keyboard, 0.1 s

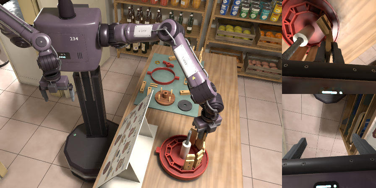R -363 759 747, 0 100 0, 100 0 3, 110. L 291 842 609, 0 100 1, 94 0 35, 15. Base. Camera 1856, 1 70 72, 100 -2 0

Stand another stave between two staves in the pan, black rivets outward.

L> f6 x15
